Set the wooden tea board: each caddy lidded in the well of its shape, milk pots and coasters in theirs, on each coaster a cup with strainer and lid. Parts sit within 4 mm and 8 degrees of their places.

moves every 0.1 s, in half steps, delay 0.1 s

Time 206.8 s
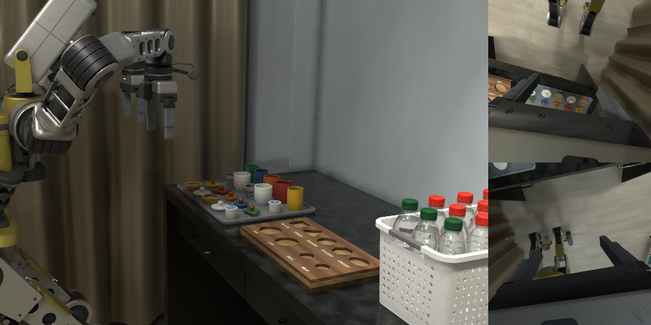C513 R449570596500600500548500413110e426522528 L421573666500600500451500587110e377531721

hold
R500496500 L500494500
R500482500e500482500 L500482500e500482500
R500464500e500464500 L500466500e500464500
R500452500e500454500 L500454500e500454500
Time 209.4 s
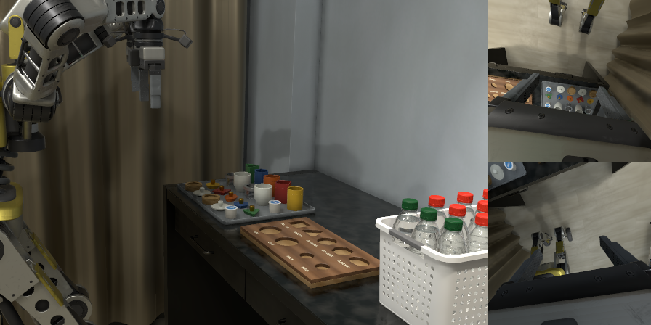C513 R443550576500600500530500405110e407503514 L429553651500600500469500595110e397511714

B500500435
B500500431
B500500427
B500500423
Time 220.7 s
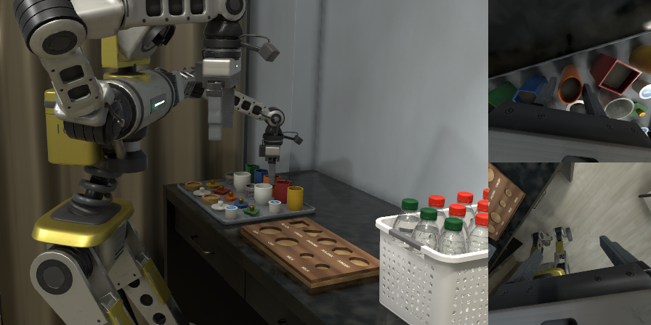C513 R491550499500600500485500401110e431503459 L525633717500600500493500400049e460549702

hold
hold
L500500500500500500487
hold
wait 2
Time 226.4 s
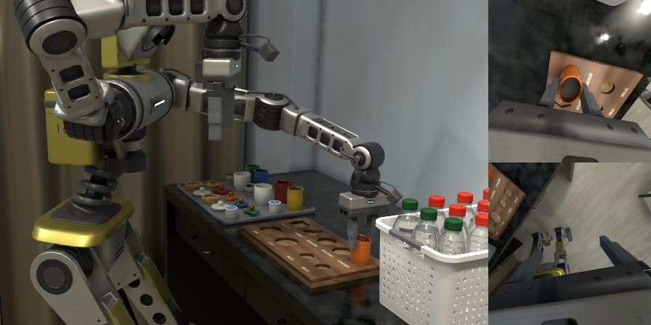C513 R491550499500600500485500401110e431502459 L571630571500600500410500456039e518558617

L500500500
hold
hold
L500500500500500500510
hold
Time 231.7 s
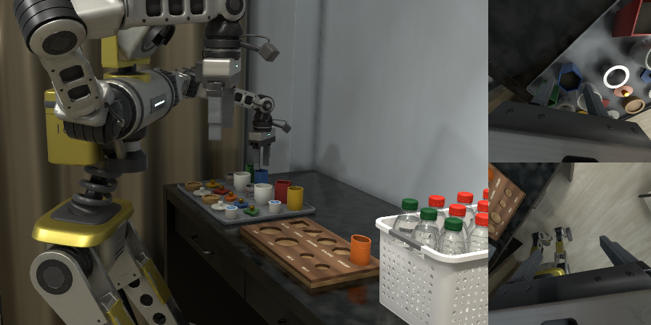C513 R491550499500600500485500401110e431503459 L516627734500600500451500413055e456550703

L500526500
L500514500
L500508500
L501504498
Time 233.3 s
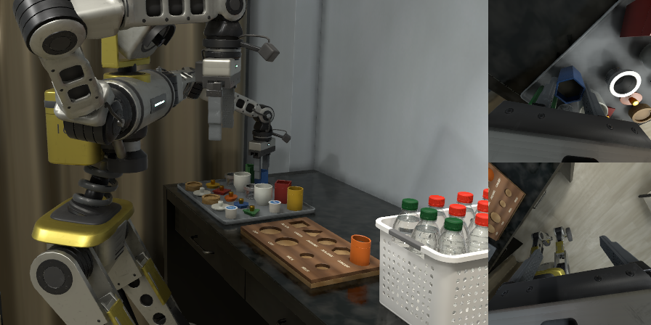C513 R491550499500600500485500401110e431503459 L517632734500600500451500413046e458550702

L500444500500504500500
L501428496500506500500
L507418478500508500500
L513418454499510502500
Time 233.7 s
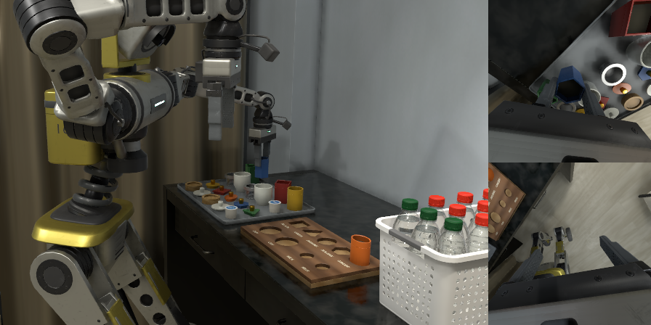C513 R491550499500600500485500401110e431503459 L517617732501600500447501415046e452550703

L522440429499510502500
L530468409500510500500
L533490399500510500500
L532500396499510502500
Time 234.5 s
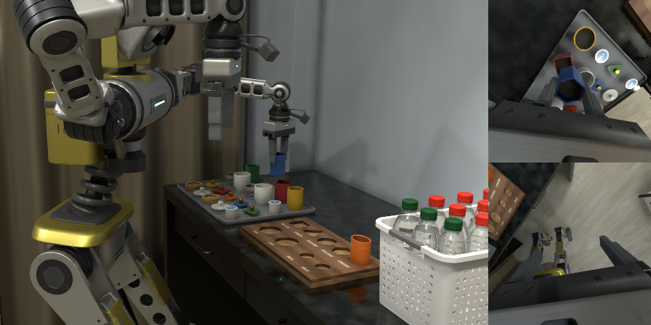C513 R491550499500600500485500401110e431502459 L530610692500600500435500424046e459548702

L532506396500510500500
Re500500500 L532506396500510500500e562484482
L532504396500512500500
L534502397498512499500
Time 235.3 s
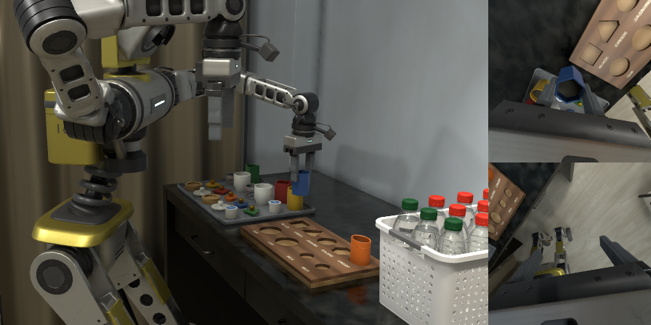C513 R491550499500600500485500401110e431502459 L544612646500600500423500436046e489543690

L531504398498510499500e568490441
L532504396498512499500e566488434
L534504397500512500500
L531506398500510500500
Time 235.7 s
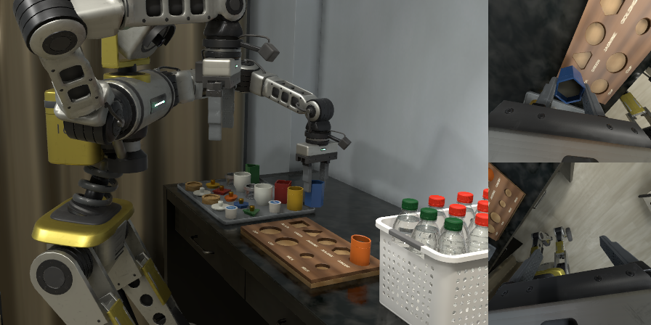C513 R491550499500600500485500401110e431503459 L551613624499600500418500443046e504542675

L534506397498510499500
L532506396498510499500
L531510398500510500500
L530518402501510498500
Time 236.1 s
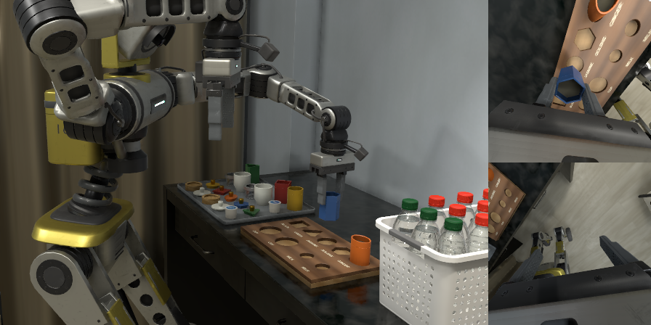C513 R491550499500600500485500401110e431503459 L559615601499600500414499449046e515544656

L525530418500512497500
L519540439498512499500
L512540464498508499500
L507532485500506500500
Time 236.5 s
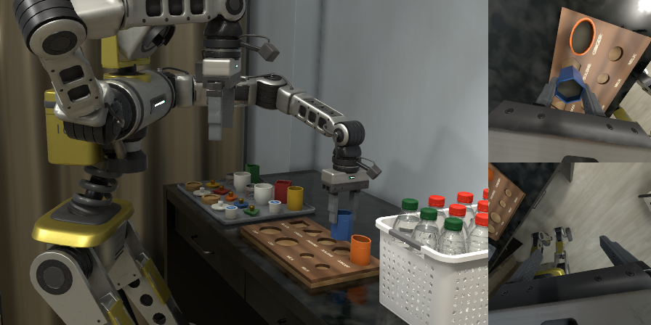C513 R491550499500600500485500401110e431503459 L563623587500600500411500455046e519549641

L502518497
hold
L500500500
L500500500
hold
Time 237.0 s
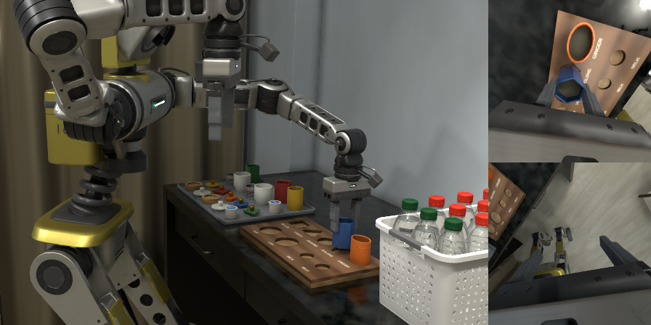C513 R491550499500600500485500401110e431503459 L563625587499600500410500457046e519551640

hold
L500506500
L501512498
L501514498
L500512500
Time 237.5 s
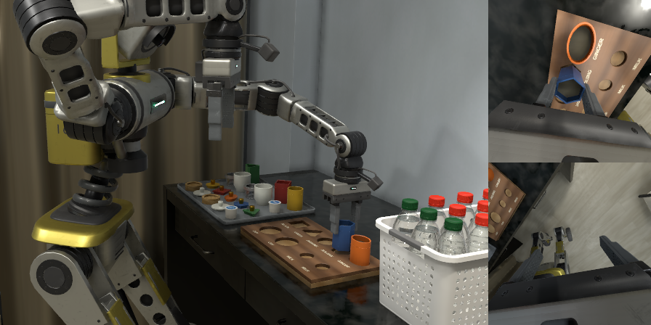C513 R491550499500600500485500401110e431503459 L564628587499600500410499457046e519552639

L500514500
L500514500
L500512500
L500508500500500497500
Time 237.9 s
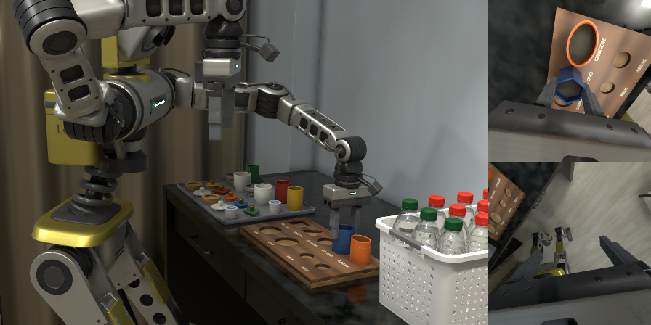C513 R491550499500600500485500401110e431503459 L563630587499600500410499457046e519554639

hold
L500500500500500500500
hold
hold
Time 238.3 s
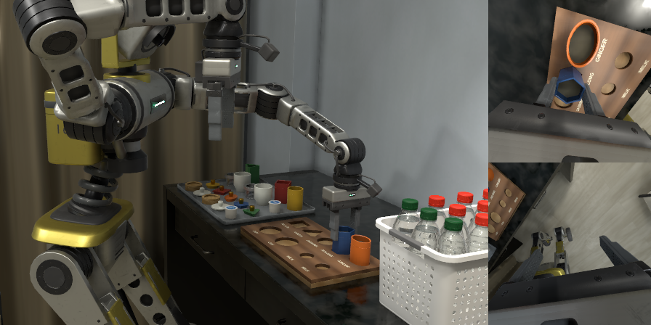C513 R491550499500600500485500401110e431503459 L564631587500600500410500457046e519554639

L500500500500500500510
hold
hold
hold
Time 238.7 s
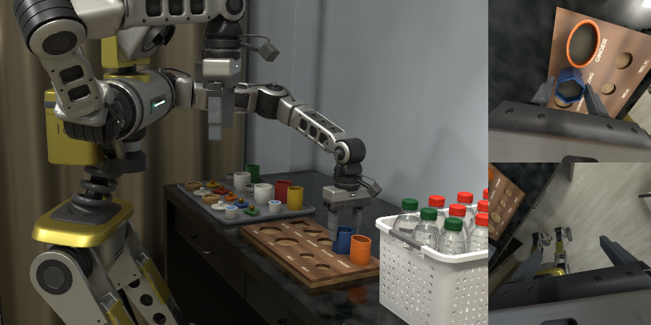C513 R491550499500600500485500401110e431503459 L564631587500600500410500457056e519554639

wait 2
L500480500
L499456502
L496440515
L493436532
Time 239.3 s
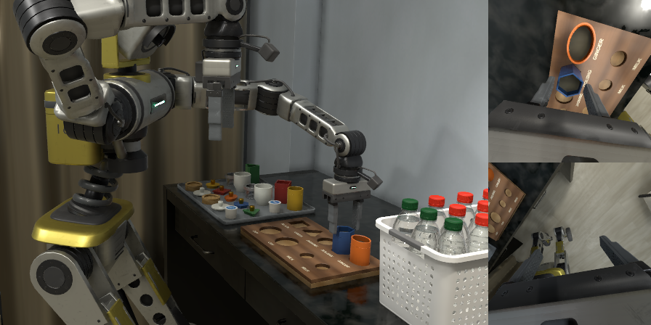C513 R491550499500600500485500401110e431503459 L563623588500600500410500457056e519550642

Re498500499 L488448561e486462565
L480466588e475470584
L476486603e468484591
L475496604500500500503e462494589
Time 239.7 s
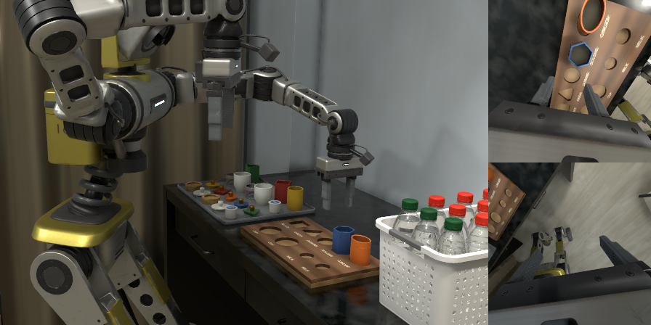C513 R491550499500600500485500401110e431502459 L559615605501600500410501457056e514543659

L476502603e456496583
L478502604
L477504606
L477502606
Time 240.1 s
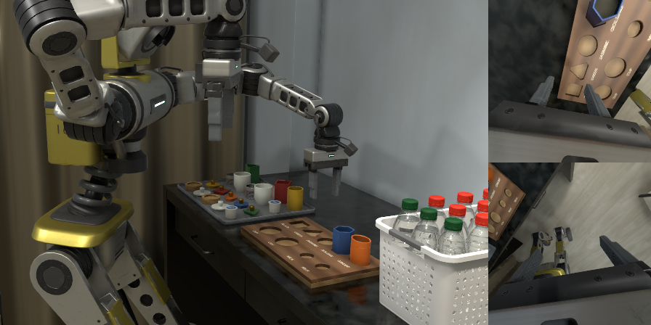C513 R491550499500600500485500401110e431503459 L554615628501600500410501457059e503543676

L476504603
L478504604
L477504606
L475504604
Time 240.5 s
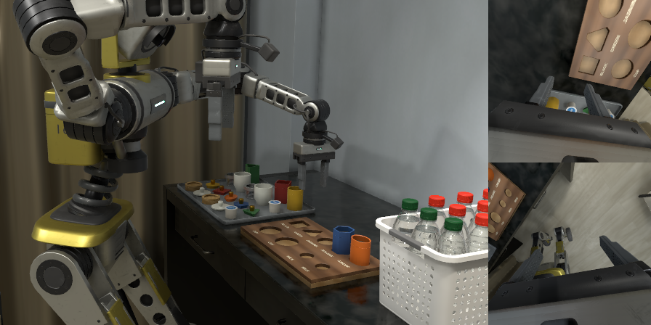C513 R491550499500600500485500401110e431503459 L549616651501600500410501457059e489545689

L476504603
L479504603
L481506594
L482510579
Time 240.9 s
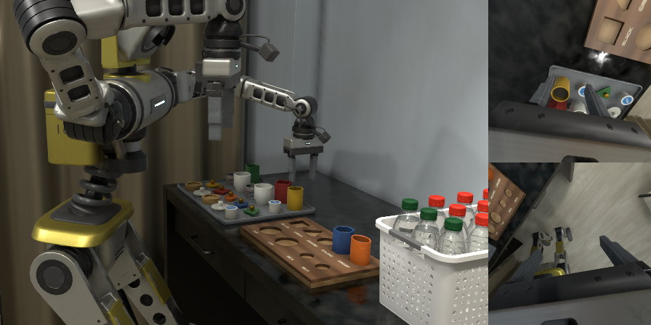C513 R491550499500600500485500401110e431503459 L543617674501600500410500457059e477547696

L486514557
L491516538
L495512519
hold
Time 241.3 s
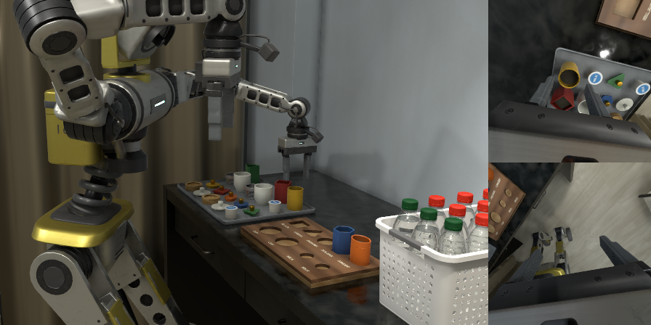C513 R491550499500600500485500401110e431503459 L541620681501600500410500457059e473548698

hold
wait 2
L501516498
L501532498e511500496
L500544500e515500497
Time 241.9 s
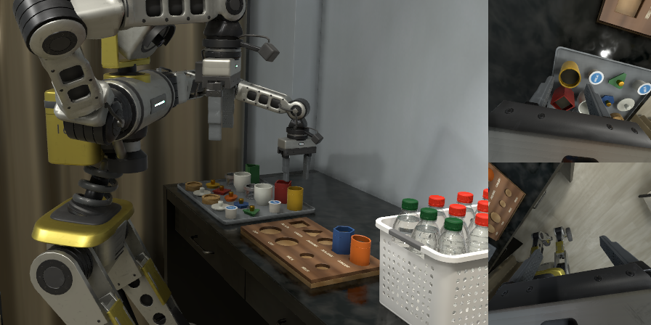C513 R490550499500600500485500401110e431502459 L541622681500600500410500457059e474548698

L500548500
L502540501500500500500
L500526500
L500514500
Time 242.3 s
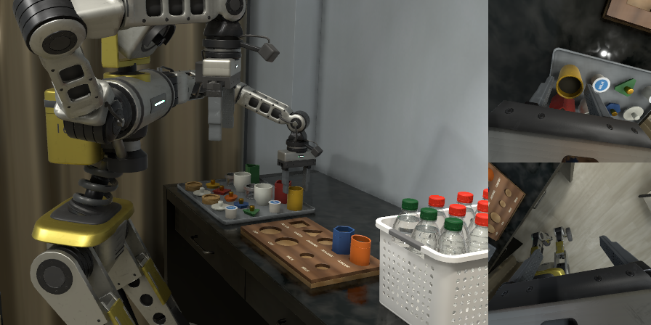C513 R491550499500600500485500401110e431502459 L542631681500600500410500457059e477549696

L500508500
hold
hold
hold
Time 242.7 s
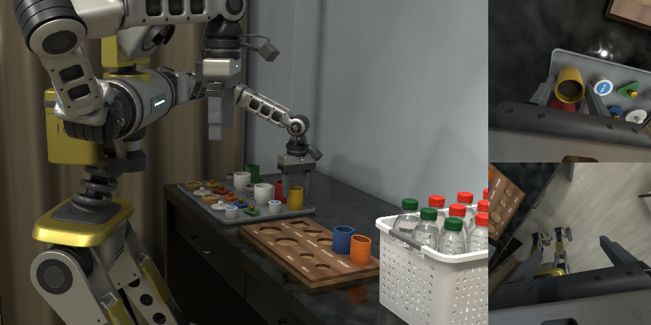C513 R491550499500600500485500401110e431502459 L542633681500600500410500457059e477549696

L500500500500500500485
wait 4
L500500500500500500494
hold
hold
L500486500
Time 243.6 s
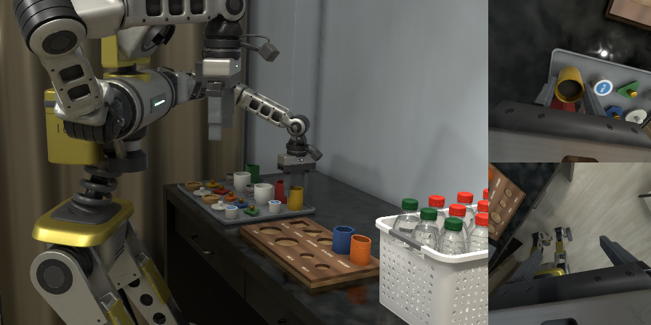C513 R491550499500600500485500401110e431502459 L542633681500600500410500457048e477549696

L501472496
L503464477
L508462453
L515470428
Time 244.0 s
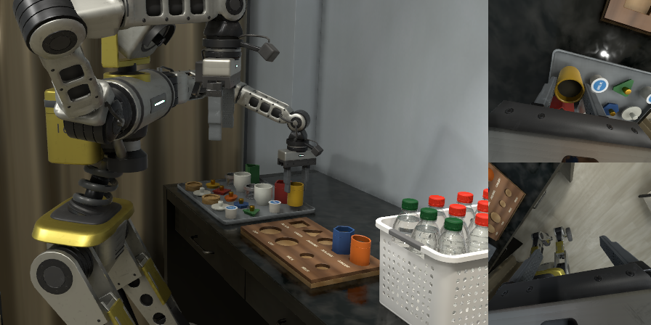C513 R490550499500600500485500401110e431502459 L542627678500600500410500457048e477548696

L517480412
L518490405
Re500502500 L516494404e553490468
L516498404
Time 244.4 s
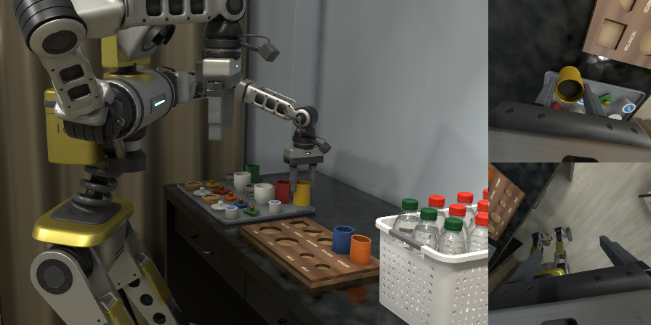C513 R491550499500600500485500401110e431502459 L546623659500600500410500457048e487546691

L517496402
L516498404
L518498405
L518498405
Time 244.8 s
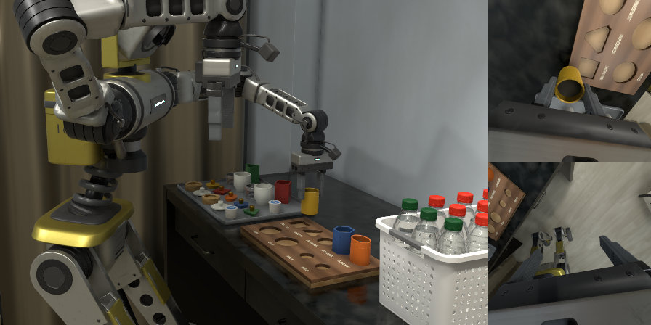C513 R491550499500600500485500401110e431503459 L549623638500600500410500457048e499546681

L516498404e553498438
L516500404e548494434
L516500407
L516502417
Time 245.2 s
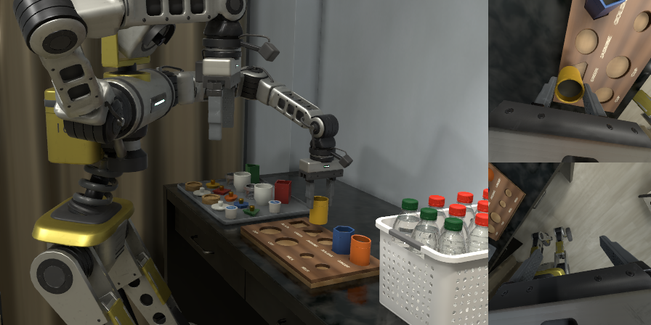C513 R490550499500600500485500401110e431503460 L553623617500600500410500457048e509546667

L514504430
L508512451
L504512468
L502508484
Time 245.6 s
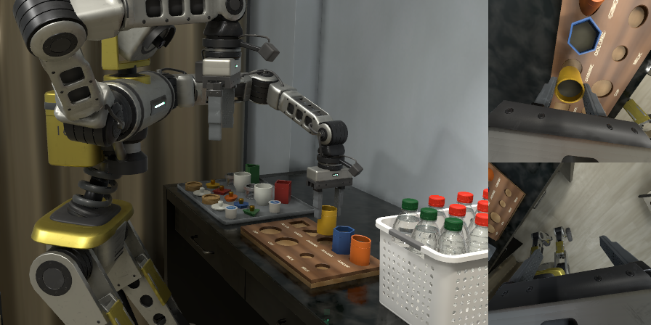C513 R491550499500600500485500401110e431503460 L556624604500600500410500457048e514547658

hold
hold
hold
hold
L500506500
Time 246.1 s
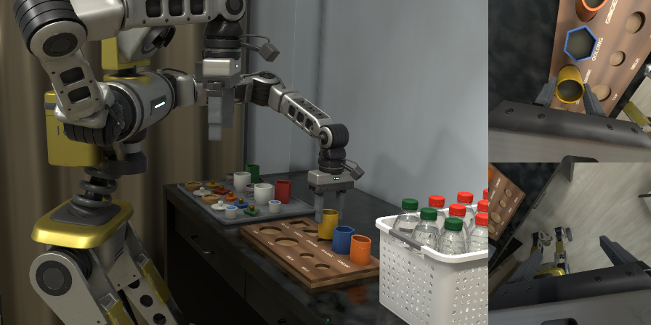C513 R491550499500600500485500401110e431503460 L556625603500600500410500457048e514548657

L500512500
L500514500
L500514500
L500514500
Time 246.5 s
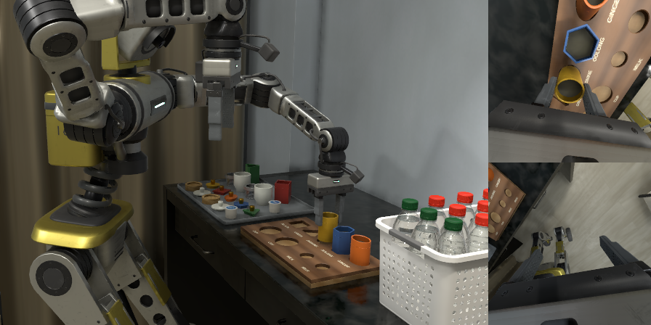C513 R491550499500600500485500401110e431503460 L556628602500600500410500457048e514549657

L500514500
L500512500
L500508500
hold
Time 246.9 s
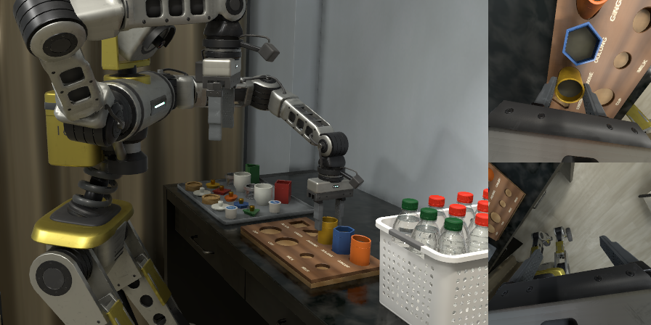C513 R491550499500600500485500401110e431503460 L556631602500600500410500457048e515551656

L500500500
hold
hold
L500500500500500500510
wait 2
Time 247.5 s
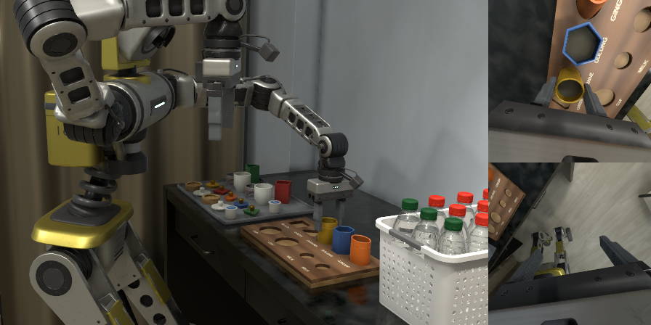C513 R491550499500600500485500401110e431503460 L556631602500600500410500457058e515551656

hold
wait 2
L500480500
L500456503
L496440515
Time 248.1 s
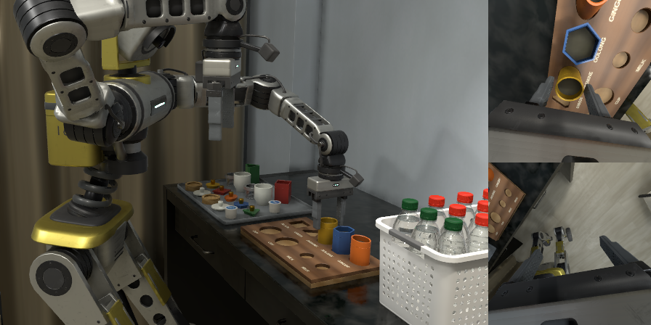C513 R491550499500600500485500401110e431503460 L556626603500600500410500457058e514548657

L490436533
L481448561499502502500
L474466586
L470484601500504500500
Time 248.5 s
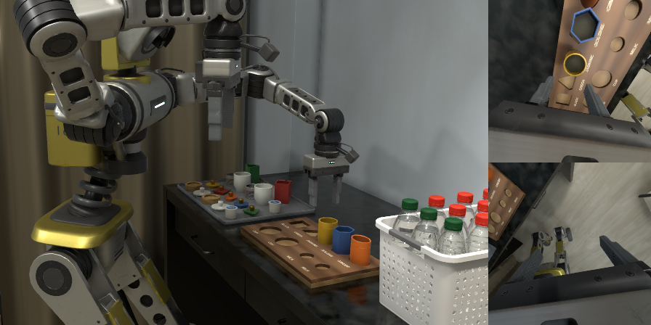C513 R491550499500600500485500401110e431503460 L552615615500600499409500458058e508543670

L469494602502506501497
L467500601502506501500e440498568
L469502602502506501500e436502564
L469502605500506500500e431508560
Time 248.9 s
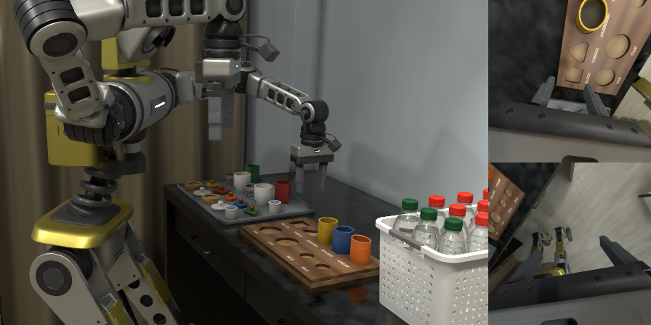C513 R491550499500600500485500401110e431503459 L545615637500600500408500462055e494543685

L468504604500504500500e428508553
L469504602500504500500
L469502602502506501500
L468502604502506501500
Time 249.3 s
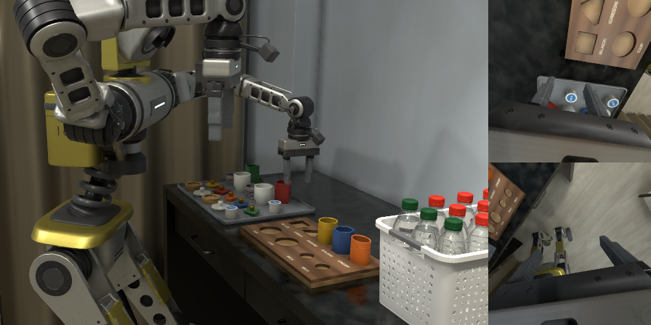C513 R491550499500600500485500401110e431503460 L537615663500600500406500466055e477546696

L469502602500504500500
L469502602500504500500
L469502602502506501500
L469502602502506501500
